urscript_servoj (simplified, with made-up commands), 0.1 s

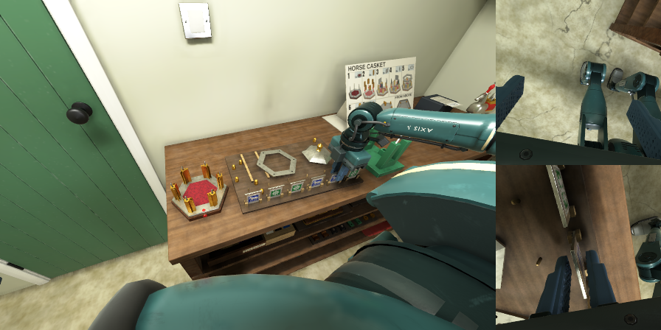R joints 76 98 -90 110 -93 77 115, 314 -497 53, 0 -1 -100, -98 22 0, 18. L joints -7 130 21 133 127 -71 47, 304 263 233, 1 0 -100, 0 -100 0, 110. Torso joints 371. Base. Head -29 43. Camera 101 -41 483, 63 -36 -69, -49 -87 0
right: servoj([1.3257, 1.7189, -1.5676, 1.9286, -1.6283, 1.3366, 2.0103])
right: rq_move(214)
left: servoj([-0.1277, 2.2723, 0.3683, 2.3235, 2.2122, -1.2385, 0.8240])
left: rq_move(0)
set_torso([0.371])
set_base([0.000, 0.000, 0.0000])
set_head([-0.5138, 0.7583])

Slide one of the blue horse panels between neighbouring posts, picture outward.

right: rq_move(255)
set_base([0.000, 0.000, -0.0001])
